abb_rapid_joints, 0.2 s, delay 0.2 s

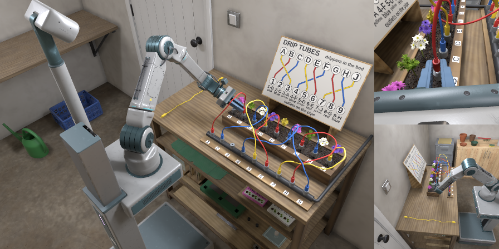R joints -25 44 -20 108 -72 53 -36, 594 -115 134, 23 -86 -45, -97 -26 0, 13. Torso joints 573. Base. Camera -359 -851 1149, 46 57 -68, 72 -69 -9
MoveAbsJ [-24.6,43.9,-20.0,108.4,-71.8,52.9,-36.2], vmax, fine, tool0;
g_MoveTo 12.7;
Set_torso [573.3];
Set_base [0.0,0.0,0.0];

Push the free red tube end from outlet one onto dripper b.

MoveAbsJ [-23.9,46.3,-19.5,107.6,-71.7,51.5,-35.0], vmax, fine, tool0;
g_MoveTo 0.0;
